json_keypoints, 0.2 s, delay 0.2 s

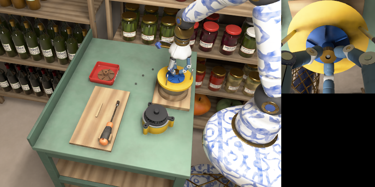R 361 -239 148, 0 0 -100, -55 -84 0, 19, tips 0 -17 146, 15 10 146, -14 10 146. Base. Camera 386 595 879, 10 -67 -73, -98 -18 3
{"arm": {"points": [360.8, -238.4, 267.7, 371.8, -222.3, 147.7, 350.4, -255.0, 147.7], "thumb": [0.0, -17.5, 146.1], "index": [14.8, 10.2, 146.1], "middle": [-14.3, 9.9, 146.2]}, "base": [0.0, 0.0, 0.000]}

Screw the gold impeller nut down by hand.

{"arm": {"points": [360.7, -238.6, 267.5, 371.7, -222.4, 147.5, 350.2, -255.2, 147.5], "thumb": [0.0, -19.0, 146.2], "index": [15.5, 10.9, 146.2], "middle": [-15.4, 10.1, 146.2]}, "base": [0.1, 0.1, 0.000]}
